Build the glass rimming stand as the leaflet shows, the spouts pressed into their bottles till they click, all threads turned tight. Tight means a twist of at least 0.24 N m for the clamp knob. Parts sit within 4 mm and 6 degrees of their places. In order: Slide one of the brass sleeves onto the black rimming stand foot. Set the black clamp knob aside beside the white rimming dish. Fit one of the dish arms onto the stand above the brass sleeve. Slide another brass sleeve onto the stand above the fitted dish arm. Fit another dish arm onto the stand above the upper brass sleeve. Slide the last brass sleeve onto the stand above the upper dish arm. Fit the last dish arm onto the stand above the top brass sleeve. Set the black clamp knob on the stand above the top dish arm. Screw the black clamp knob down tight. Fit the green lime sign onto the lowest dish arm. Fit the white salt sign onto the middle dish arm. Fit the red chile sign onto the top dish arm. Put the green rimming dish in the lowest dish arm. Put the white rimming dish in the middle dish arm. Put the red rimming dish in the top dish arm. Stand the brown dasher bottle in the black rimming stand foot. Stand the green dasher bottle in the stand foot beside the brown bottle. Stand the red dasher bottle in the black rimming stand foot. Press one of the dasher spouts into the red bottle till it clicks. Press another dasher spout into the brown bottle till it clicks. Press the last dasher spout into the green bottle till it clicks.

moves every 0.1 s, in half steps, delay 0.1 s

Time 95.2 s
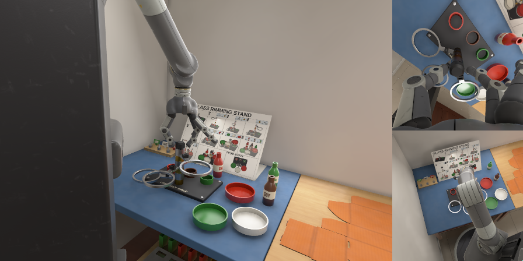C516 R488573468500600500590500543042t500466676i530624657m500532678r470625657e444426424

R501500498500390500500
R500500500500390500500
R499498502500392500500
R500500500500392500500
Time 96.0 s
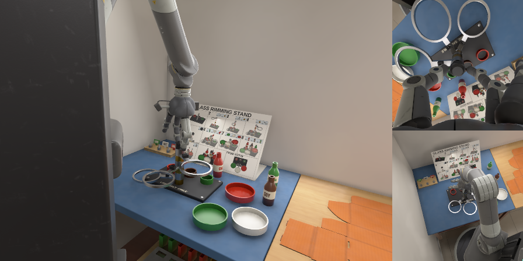C516 R488573468500600500444500583042t500466676i530624657m500532678r470625657e457425416

R498500499500390500500
R500500500500390500500
R500500500500392500500
R500500500500392500500
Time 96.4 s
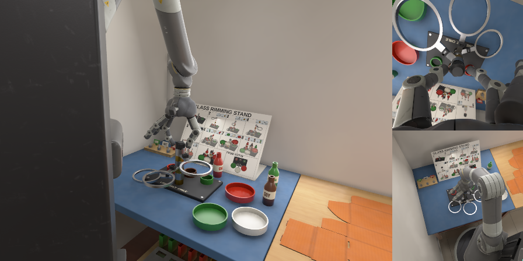C516 R488573468500600500401500511042t500466676i530624657m500532678r470625657e464425413

R500500500500394500500
R501500498500410500500
R501500498500432500500t500504500m500496500
R500502500500462500500m500495500
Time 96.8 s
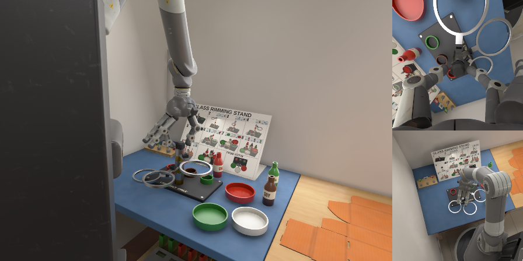C516 R488573468500600500420500440042t500467676i530624657m500532678r470625657e469425410

Rt500504500m500495500
Rt500504500m500495500
Rt500504500m500499500
Rt500504500
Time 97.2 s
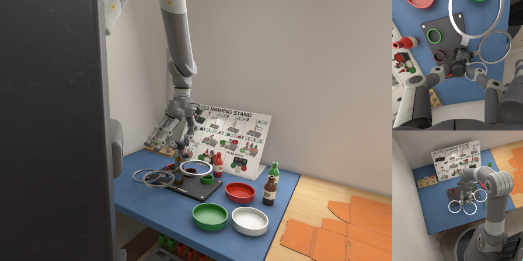C516 R488573468500600500427500432033t500471676i530624657m500528679r470625657e469426410

Rt500504499i500499502m500492497r500499501
R500500500500504500500t500508497i500496504m500483494r500495504
R498500499500528500500t500512496i500493506m500477492r500491507
R500500500502558501500i500493506r500492506
